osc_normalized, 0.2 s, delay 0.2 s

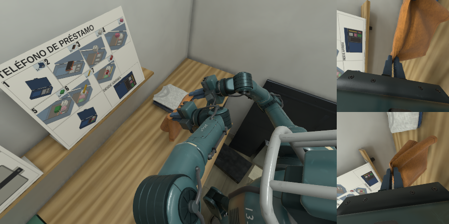R 473 -243 297, 76 25 -60, -61 -2 -79, 7. L 466 -105 296, 79 -2 -61, -61 -3 -79, 6. Base. Camera 241 219 825, 38 -49 -79, -78 -62 0

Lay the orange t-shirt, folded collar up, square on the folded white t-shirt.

[0.058, -0.003, -0.010, 0.021, -0.188, -0.007, 0.86, 0.059, 0.000, -0.014, 0.008, -0.187, 0.013, 0.87, 0.000, 0.000, 0.000]
